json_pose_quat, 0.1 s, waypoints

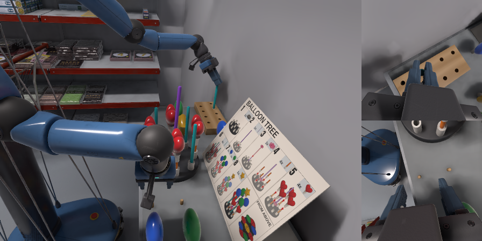R 527 -140 140, -10 37 -92, 97 26 0, 63. L 672 519 198, 60 -23 -77, -35 -94 0, 10. Base. Camera 644 -562 622, -12 84 -53, 98 17 6
{"right": {"position": [0.527, -0.140, 0.140], "rotation": [0.157, -0.596, -0.778, -0.121], "gripper": 0.063}, "left": {"position": [0.672, 0.519, 0.198], "rotation": [0.061, 0.924, -0.170, 0.336], "gripper": 0.010}, "base": [0.000, 0.000, 0.000]}

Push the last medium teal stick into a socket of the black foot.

{"right": {"gripper": 0.062}, "left": {"position": [0.671, 0.519, 0.198], "rotation": [0.062, 0.924, -0.173, 0.335], "gripper": 0.000}}
